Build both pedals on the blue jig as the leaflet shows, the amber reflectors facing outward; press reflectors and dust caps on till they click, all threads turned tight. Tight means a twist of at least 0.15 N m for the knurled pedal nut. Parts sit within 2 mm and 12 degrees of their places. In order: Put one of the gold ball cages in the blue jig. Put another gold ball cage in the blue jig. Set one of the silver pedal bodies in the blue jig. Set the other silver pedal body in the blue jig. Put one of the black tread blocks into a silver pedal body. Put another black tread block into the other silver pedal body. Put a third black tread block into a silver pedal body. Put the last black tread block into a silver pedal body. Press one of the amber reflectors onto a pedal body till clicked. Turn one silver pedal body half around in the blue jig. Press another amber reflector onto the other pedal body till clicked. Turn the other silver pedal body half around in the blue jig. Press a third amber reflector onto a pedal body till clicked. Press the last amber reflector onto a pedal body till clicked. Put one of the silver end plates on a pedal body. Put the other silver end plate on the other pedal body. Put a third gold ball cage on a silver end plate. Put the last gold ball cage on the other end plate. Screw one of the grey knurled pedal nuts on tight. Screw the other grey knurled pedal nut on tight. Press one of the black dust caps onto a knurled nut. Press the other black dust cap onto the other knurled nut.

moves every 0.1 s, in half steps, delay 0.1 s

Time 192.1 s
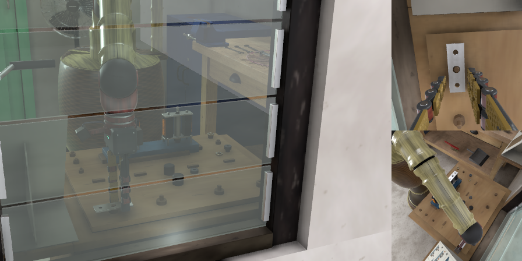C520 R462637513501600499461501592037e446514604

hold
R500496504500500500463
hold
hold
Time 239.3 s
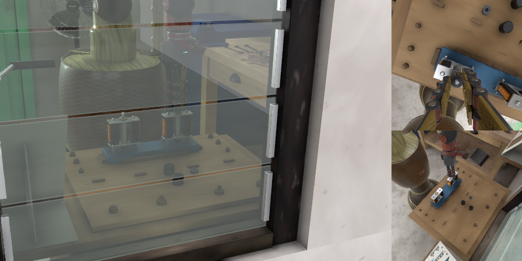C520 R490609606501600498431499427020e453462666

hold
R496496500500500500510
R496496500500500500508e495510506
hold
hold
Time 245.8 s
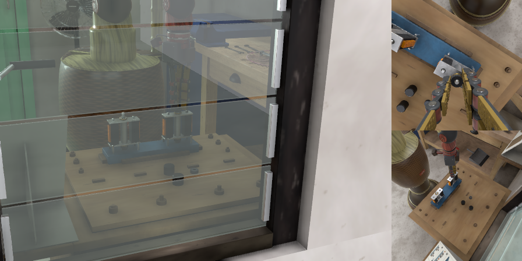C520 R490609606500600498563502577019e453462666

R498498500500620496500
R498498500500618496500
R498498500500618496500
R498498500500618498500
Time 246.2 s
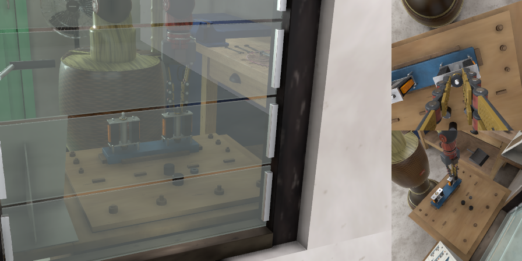C520 R490609606500600498600500505019e453462666

R498498500500618498500
R498498500498618498500
R498498500498618498500
R498498500498618498500
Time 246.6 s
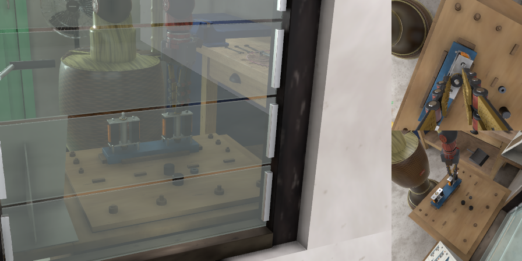C520 R490609606500600498571498429019e453462666

R498498500498618496500
R496498500498618496500
R496498500500618498500
R496498500500618498500
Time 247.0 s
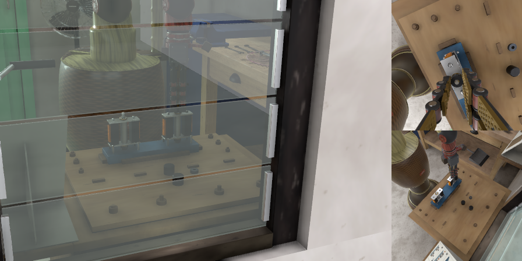C520 R490610606501600498495498400019e453462666

R496498500500610498500
R496498500500572498500
R496498500500530500500
hold
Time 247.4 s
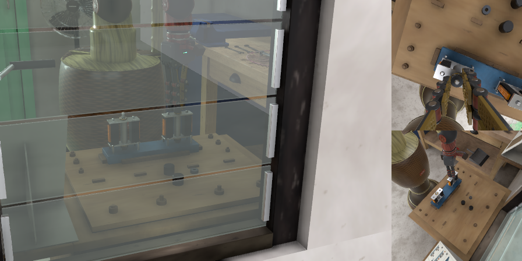C520 R490610606501600498431499428019e453462666

hold
R496496500500500500510
R496496500500500500508
hold
hold
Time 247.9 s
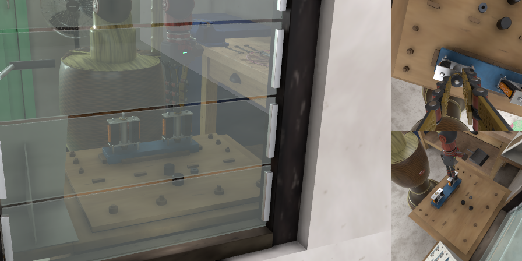C520 R490610606501600498429499430019e453462666

hold
R498498502
R498498502500490500500
R498498502500452500500
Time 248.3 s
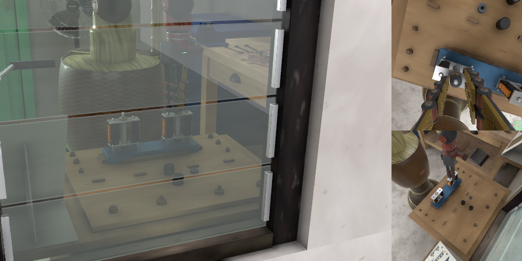C520 R490609605501600498429499430028e453462666

R498496502500412502500
R498496502500388502500
R498498502500382502500
R498498502500382500500
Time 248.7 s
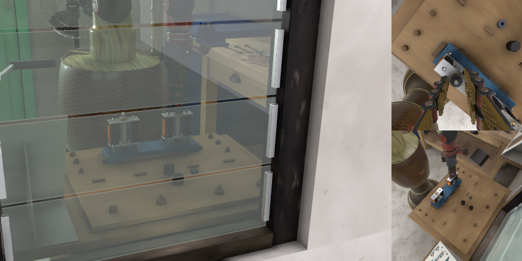C520 R490609606501600498473498404028e453462666

R496498502500382500500
R496496500498382502500
R496496502498382502500
R498496502500382502500
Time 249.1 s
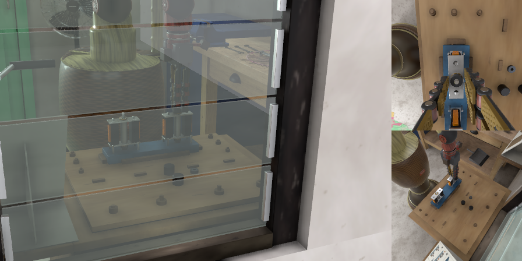C520 R490610605501600498553498415028e453462666

R498498500500382502500
R498498500500382502500
R498498502500382502500
R498496502500382502500
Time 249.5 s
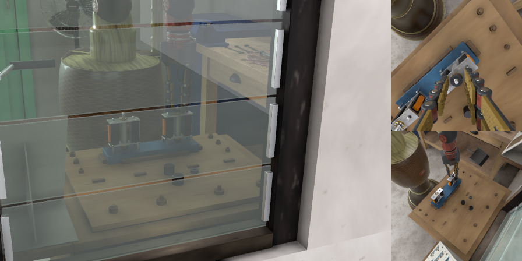C520 R490610605501600497598499482028e453462666

R498496500500382502500
R496496500500382502500
R496498500500382502500
R498498502500382502500
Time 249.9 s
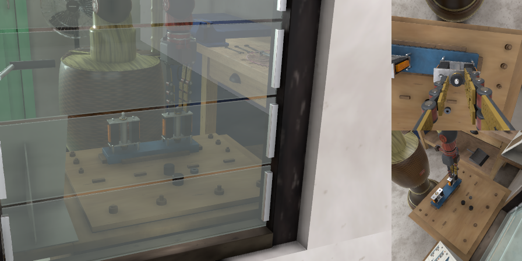C520 R490609605501600498579501561028e453462666

R498498502500382500500
R498496502500382500500
R496496500500382502500
R498496500498382502500
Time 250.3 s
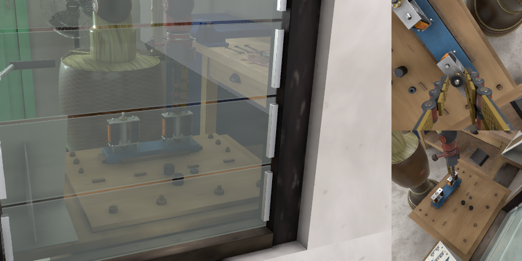C520 R490610606501600498508502600028e453462665

R498498502498382502500
R498498502500382502500
R498496502500382502500
R498496500500382500500
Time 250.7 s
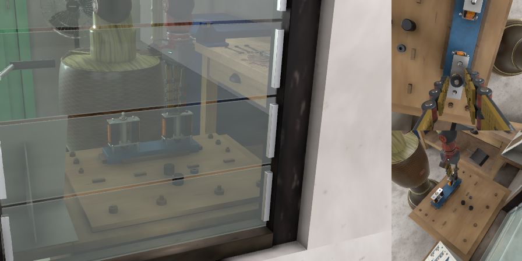C520 R490610606501600498432502573028e453461665

R498496502500382500500
R498496500500384502500
R498498502498390502500
R498498502498428500500
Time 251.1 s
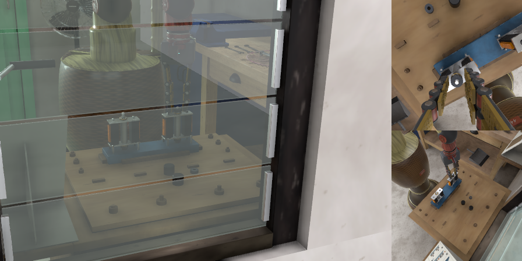C520 R490609606501600498400501499028e453461665

R496498502500470500500
hold
R498496500500500500472
hold
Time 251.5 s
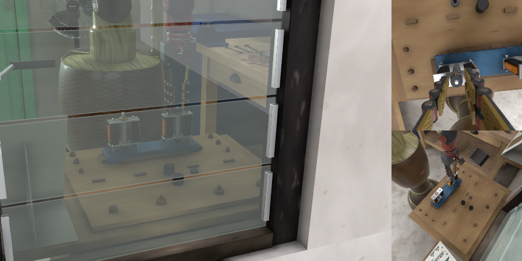C520 R490610606501600498406500467028e453461665

hold
hold
hold
hold
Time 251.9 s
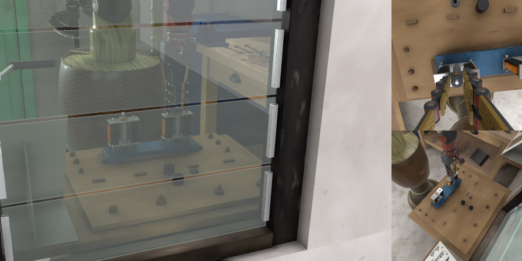C520 R490610606501600498406500467021e453461665

hold
hold
R496498500500508500500
R496498500500546498500
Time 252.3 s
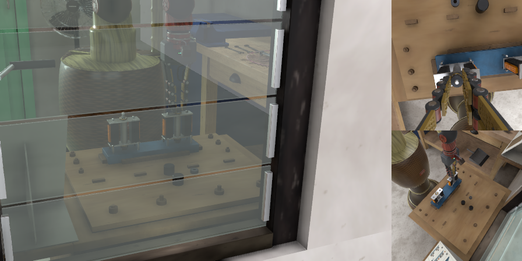C520 R490610606501600498406500467020e453461665

R496498500500586498500
R496498500500610498500
R496498500500616498500
R498498500500616498500
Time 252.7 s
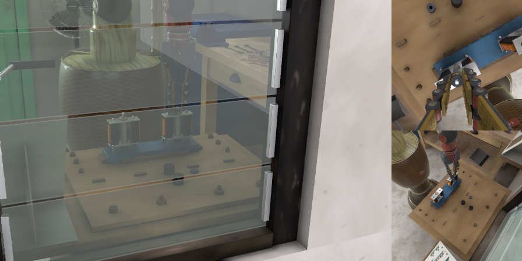C520 R490610606501600498401501516019e453461665

R498498500500616498500
R498498502500616498500
R498498502500614496500
R498496502500614498500
